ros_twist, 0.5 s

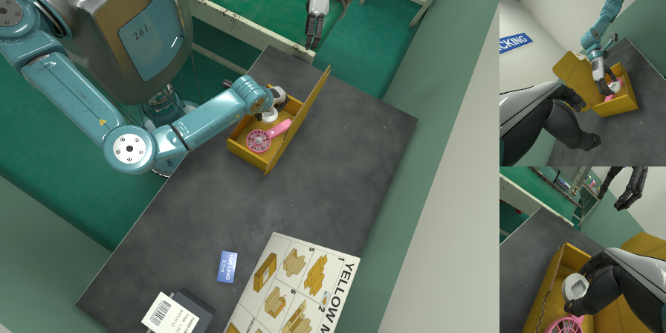R 490 46 873, -1 0 -100, 37 93 0, 52, tips 16 9 125, 21 76 126, 4 77 125. L 490 255 993, 12 -23 -97, -45 85 -26, 60, tips 15 -9 124, 21 -84 125, 4 -84 125. Base. Camera 635 -367 1581, -14 30 -94, 86 51 4

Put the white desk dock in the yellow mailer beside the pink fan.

right_twist: {linear: {x: -0.001, y: 0.000, z: -0.092}, angular: {x: 0.00, y: 0.00, z: 0.00}}
right_gripper: {position: 0.038}
right_thumb: {thumb_x: 0.000, thumb_y: 0.000, thumb_z: 0.000}
right_index: {index_x: 0.000, index_y: 0.000, index_z: 0.000}
right_middle: {middle_x: 0.000, middle_y: 0.000, middle_z: 0.000}
left_twist: {linear: {x: 0.000, y: 0.000, z: 0.000}, angular: {x: 0.00, y: 0.00, z: 0.00}}
left_gripper: {position: 0.060}
left_thumb: {thumb_x: 0.000, thumb_y: 0.000, thumb_z: 0.000}
left_index: {index_x: 0.000, index_y: 0.000, index_z: 0.000}
left_middle: {middle_x: 0.000, middle_y: 0.000, middle_z: 0.000}
cmd_vel: {linear: {x: 0.000, y: 0.000}, angular: {z: 0.000}}
